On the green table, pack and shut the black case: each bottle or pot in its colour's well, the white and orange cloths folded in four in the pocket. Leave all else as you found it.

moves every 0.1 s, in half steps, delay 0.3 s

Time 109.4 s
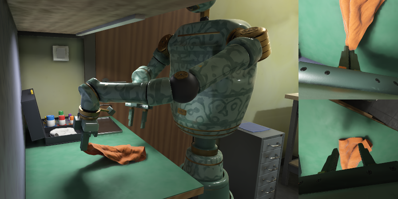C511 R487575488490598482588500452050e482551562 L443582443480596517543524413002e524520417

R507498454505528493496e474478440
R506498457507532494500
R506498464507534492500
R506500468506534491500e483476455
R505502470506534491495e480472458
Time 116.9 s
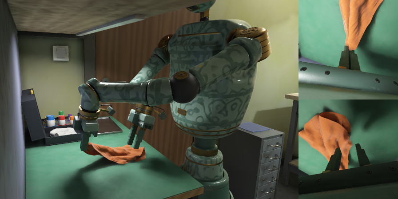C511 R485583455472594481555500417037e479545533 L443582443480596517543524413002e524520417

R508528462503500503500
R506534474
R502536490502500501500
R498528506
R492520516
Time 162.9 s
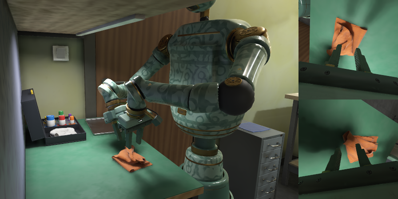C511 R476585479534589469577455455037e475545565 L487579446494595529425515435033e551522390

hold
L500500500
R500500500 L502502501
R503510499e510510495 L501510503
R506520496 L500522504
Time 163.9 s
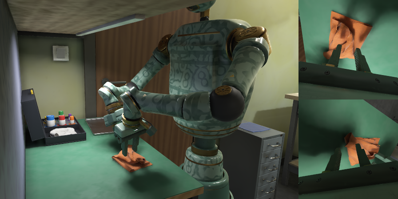C511 R477589479535589469577454456037e477548565 L484588450494595530424515437033e549527395

R505502498500500500479 L502504501500500500490
L502500501
R503500499500500500493 L502498501499500502494
R505500498
R505500498500500500497
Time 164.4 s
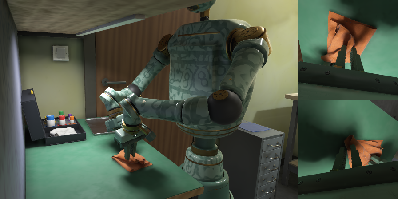C511 R478593477535588469577454456014e480549563 L484592451494595530424515437013e549530397

R503498499
R502498501500500500506 L501498503
L501498503500500500495
R502498501500500500495
hold
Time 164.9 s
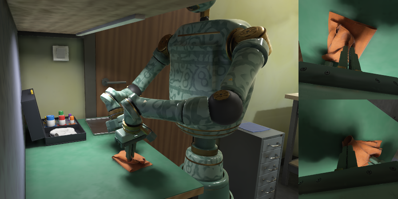C511 R479593477535588469577454456001e480550563 L484592451493595530424514437004e549530397

hold
hold
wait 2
R507486498499504502500 L503490499500506500500
R515474495500508504500 L503480497500512500500
R521470489500514506500 L503476493500520500500
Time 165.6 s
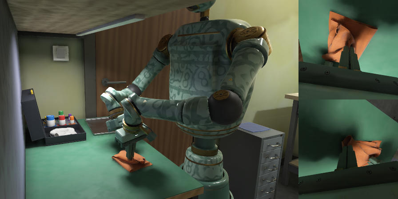C511 R479593477535588469577454456001e480549563 L484592451493595530424514437001e549530397

R524474483499518508500 L503478488500528500500
R526480482500520511500 L501482486500534500500
R525486480502522511500 L501488487503536499500
R523490479500522511500 L501492487503534499500
R523490481500522511500 L500492485500534500500
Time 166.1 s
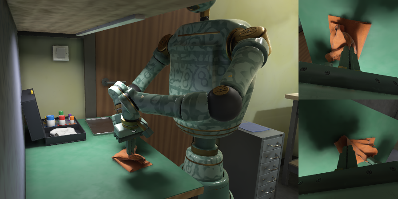C511 R484587474526590466574458447001e480550563 L485587449498595531414514452001e548527396

R522492483500522511500 L499494487500534500500
R519492484501520509500 L501494487500530500500
R516494487502514507500 L500496489500522500500
R510496491500508504500 L500496494500514500500
R506500496499504502500 L501498498500508500500
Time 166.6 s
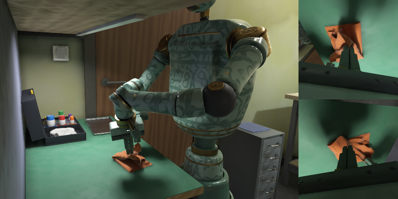C511 R490584469509592462565466432001e483552559 L485585446509595531403516482001e544525397

R502500501
hold
hold
R504500495501504503500 L501500498500506500500
R509502488500508504500 L500502496500514500500
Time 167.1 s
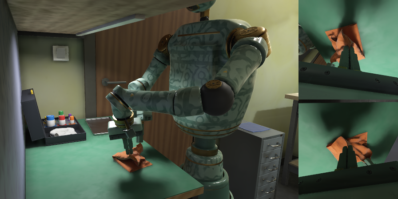C511 R492584467504592462562468428001e485554557 L484585444512594530402516492001e543524397

R514504480502514507500 L499504491500522500500
R518506475501518509500 L499506487502528501500
R521506469500520511500 L498506484502532501500
R521506468502522511500 L498506484500534500500
R523508468502522511500 L498508484500534500500
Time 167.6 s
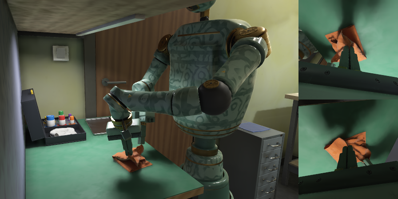C511 R494585464497593463557471423001e488555554 L484586443516594529401516504001e542524398

R524510466499522513500 L498512482500534500500
R521514468499522513500 L498518482499534502500
R520518471500520511500 L500522483499530502500
R516518476500514506500 L500520485500522500500
R510514485500508504500 L500516489500516500500
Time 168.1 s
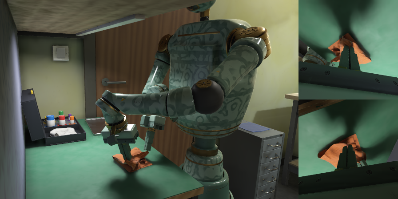C511 R500587455480592466543477413001e497559542 L484588438525594524408515535001e538524402

R505508493499504502500 L500510496
hold
R500500500
hold
L502498501500502500500
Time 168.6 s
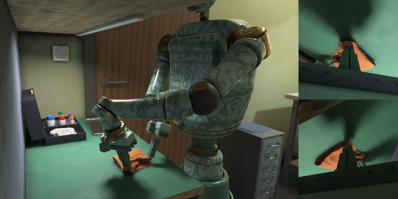C511 R503591450472591468535479409001e504559536 L483593435528594520414515549001e536526405

L502498501504506501500
L501500498507512505500
R502502501 L501500496507520509500
L503500497510528513500
R500502500 L505500498513532511500
R500502500 L506500496515532512500
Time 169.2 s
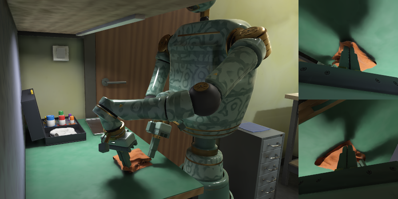C511 R503591450472591468535479409001e503559536 L483593435527594521417511555001e537526405

R500502500 L503498497514534514500
L503500497514534514500
R500502500 L504500495512532513500
L506498496514532514500
R502502501 L505498498514534514500
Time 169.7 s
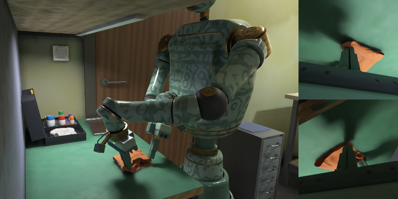C511 R503592450472591468535479409001e503559536 L484593434522594525437494578001e541529403

R503502499 L505500498512534513500
L504500495512532513500
R500502500 L506500496514532514500
L505498498514532514500
L505498498513530511500
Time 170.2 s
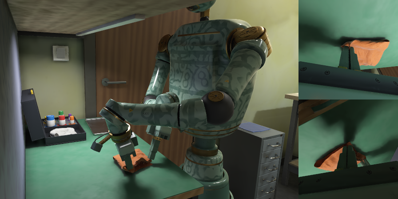C511 R503593450472591468535479409001e503559536 L486593433519593531466477591001e545531401

R500500500 L503500499508522507500
L503500499506516507500
hold
R502500501
hold
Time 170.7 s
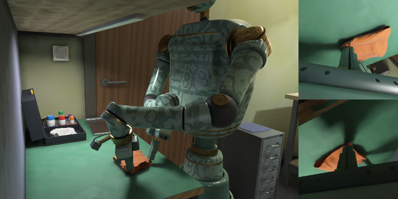C511 R503593450472591468535479409001e503559536 L487593432518592536493465593001e548533401

hold
R507500492500500500520 L501502498500500500519
R512498485500500500525 L500498496500500500524
R511476487 L501474487
R505452493502500501503 L507446477
R490448505506494496500e505496483 L526430467496492500500
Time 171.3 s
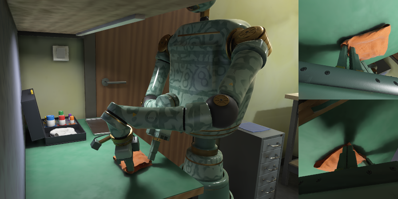C511 R503593449472591468535479409013e504559535 L487593432518591536495464593020e548533401

R473458515512488492505 L545430457491482501500
R456480524518482488500 L564446452489476502500
R448500529521476485504 L575464450487470501500
R442510533524474483500 L582470449485468500500
R442510533523476485504 L582472449484468502500
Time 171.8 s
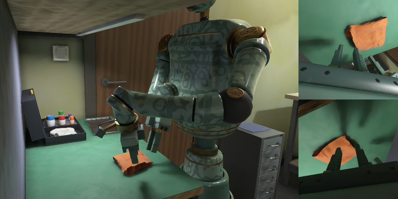C511 R502584449477593471539482410034e505559531 L492579424514593534489467594025e555527391

R445508532521478485500e458480497 L580474450484468502500
R450508530520480486500e459480495 L571476455487472501500
R459506523517484489500 L556480466489478500500
R475502514509490493500 L537486478494486500500
R489500506503494497500 L518494488496492499500
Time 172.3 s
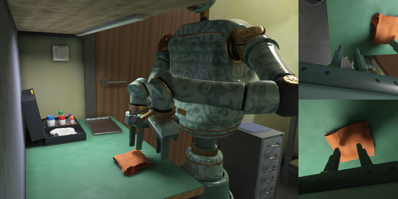C511 R487585457496599488557492418042e496555531 L513571410503597523463480591025e581517379

R497500503503498499503
L502500501
hold
hold
hold
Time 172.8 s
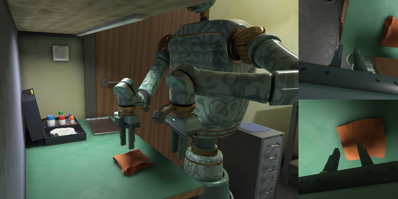C511 R480586461503600497564496423045e492553530 L522568405500599517452485586025e592512377

hold
R500516500
R499532502
R499542502499500502500
R500544500
R499536502
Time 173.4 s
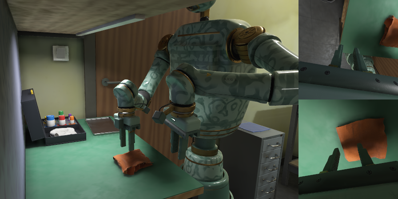C511 R480589461503600497564496423045e492553530 L522568405501599517452485586025e592512377

R499526502
R500512500
hold
hold
hold
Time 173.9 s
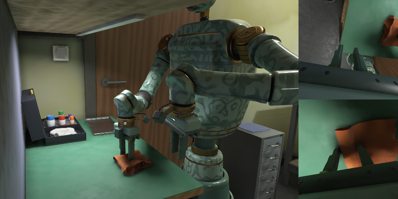C511 R480597461503600496564496423045e493554532 L522568405500599517452485586025e592512377

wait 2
R503506499502500501489
R507506494502500501479
R509506493
R506508496501502503490
R507508494
R509508493502500501492
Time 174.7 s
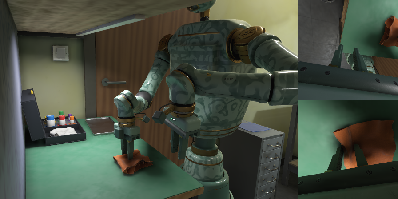C511 R481597460503600496564495424024e494554531 L522568405501599517452485586025e592512377

R511508489
R513508488
R513508490
R510508491499500497495
R510508491
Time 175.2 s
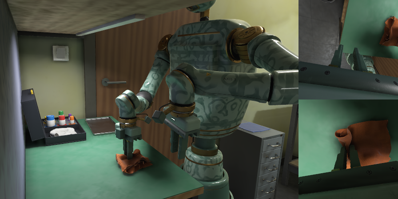C511 R481597459502600498564497423010e494554529 L522568405501599517452485586025e591512377

R510508491
R512508492
R512506492
R512498492
R509486493
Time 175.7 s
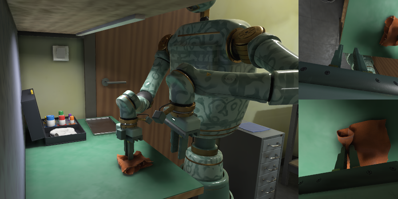C511 R482597457502600498564497423008e495553528 L522568405501599517452485586025e592512377

R507470494
R507458494
R506464496
R504474495
R501486496
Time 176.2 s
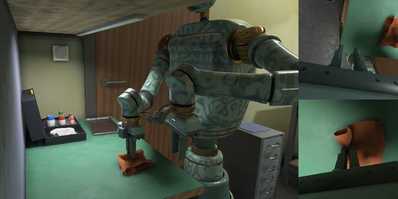C511 R484594456503600498564496423007e495553526 L522568405501599517452485586025e592512377

hold
hold
R497482503
R490460505e477488499
R483436506e436464505
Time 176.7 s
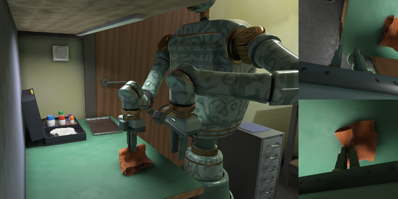C511 R485588455503600497564496423007e496552524 L522568405501599517452485586025e592512377

R477418510500500500500e398436509
R464408516500502500500e380412515
R449414521501504498500e386400522
R429432528503506499500e413412530 L500498500
R414450533503508499500e433428538
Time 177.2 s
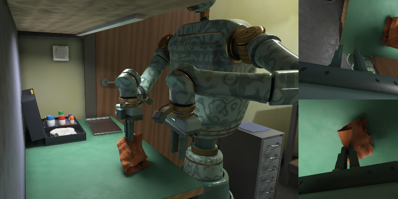C511 R482575456502600497564496423007e483545525 L522568405501599517452485586025e592512377

R404470536500510500500e454452540
R399482538502510501500e473474537
R397488537502510501500e485484528
R400490536502510501500e489488522
R402488537501512503500
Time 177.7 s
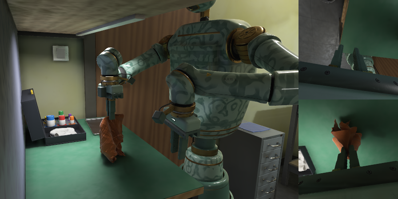C511 R462558463502600497559497419007e461524534 L522568405501599517452485586025e592512377

R399488538501512503500
R402492541501510503500
R406498547501508503500
R418506556501506503500e496500516
R432516564501506503500e499508525
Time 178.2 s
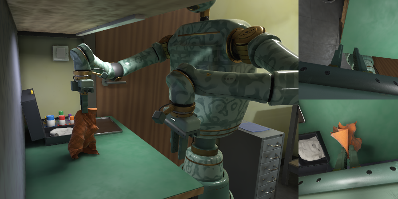C511 R434555474501600499550498414007e457519540 L522568405501599517452485586025e592512377

R449524570e500514539
R458528574
R463532572
R465534568
R467538562
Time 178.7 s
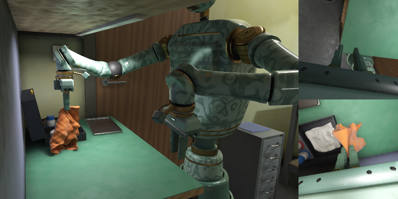C511 R413558489501600500545499411007e456519545 L522568405501599517452485586025e592512377

R472540556
R477540549e511520517
R479542543e511520511
R481546538
R483546532
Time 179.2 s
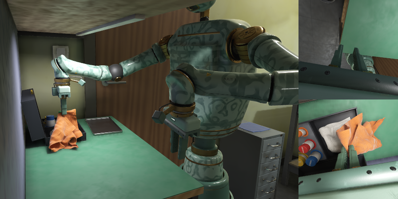C511 R404568507500600500545499411007e457523555 L522568405501599517452485586025e592512377

R488548525
R493548519
R495544513
R496536509499500502514
R494516515
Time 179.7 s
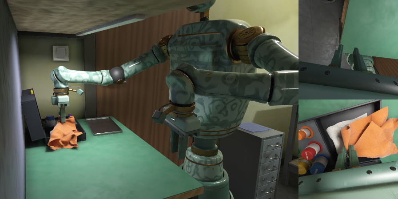C511 R399581517501600500545499411007e459526557 L522568405501599517452485586025e592512377

R490498520500500500504
R489480523500500500500
R489466522500500500507
R492450516
R497440507500500500503
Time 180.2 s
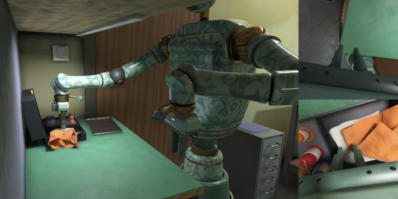C511 R397588521500600500545499411024e459527557 L522568405501599517452485586025e591512377

R499448504
R501466503
R501484503
hold
hold
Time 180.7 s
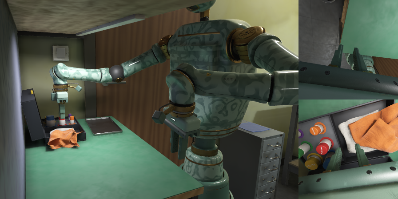C511 R395576525500600499545500411034e457524561 L522568405501599517452485586025e591512377

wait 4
R503500499
hold
hold
R500498500
hold
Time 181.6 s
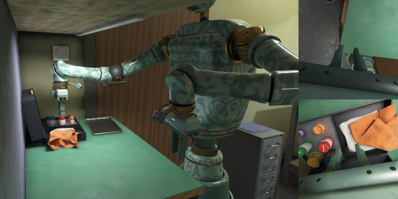C511 R395574525500600500545500411034e457523561 L522568405501599517452485586025e591512377

R507498494
R515500482
R529500464500498500500
R545500445500494500500
R554498433500492500505
R559498426500490500500
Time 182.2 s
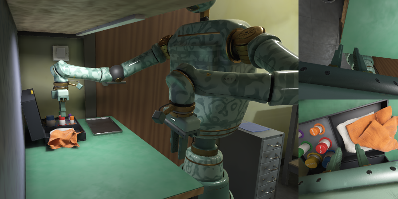C511 R397574522500600500545500411034e458524561 L522568405501599517452485586025e591512377

R558502428500490500500
R554504433
R543504446499496497500
R532504461
R518502477500498500500
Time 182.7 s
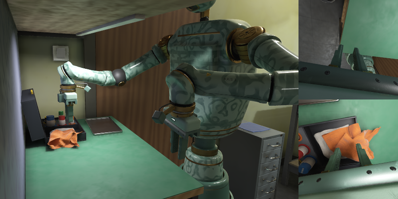C511 R412574503499600500552500415039e460529557 L522568405501599517452485586025e591512377

R508500490
hold
hold
hold
hold
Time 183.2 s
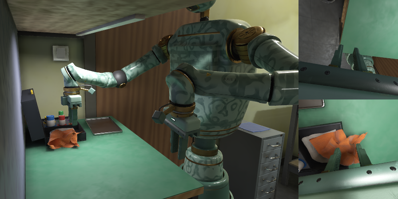C511 R418575496500600500554500416039e461530552 L522568405501599517452485586025e591512377

R505500493500494500500
R510500485500486500500
R514498480501478503500
R515498478501472503500
R512498479501468503500
R511500483501464503497
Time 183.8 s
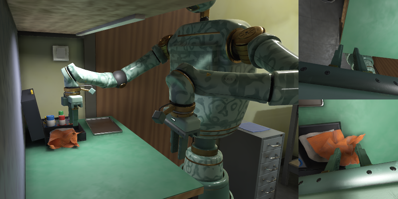C511 R419575494500600500560500420039e461531551 L522568405501599517452485586025e592512377

R511508483502462501500
R514518482502464501500
R515536478501468503500
R515552478501472503500
R512548481501480503500
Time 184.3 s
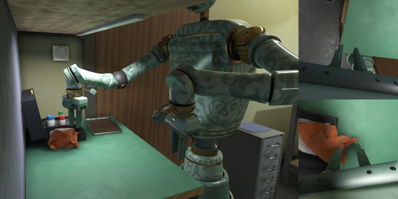C511 R422576488498600501583502444036e462531548 L522568405501599517452485586025e591512377

R507536488499490502500
R504520495
R503506499500500500500
hold
hold
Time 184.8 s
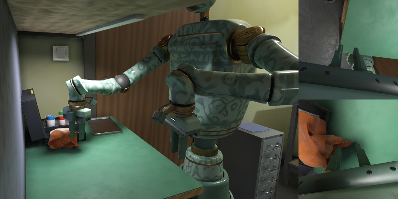C511 R425587483496600501592504460036e466535543 L522568405501599517452485586025e591512377

R499512502
R499526502
R502536501
R502536501
R500530500
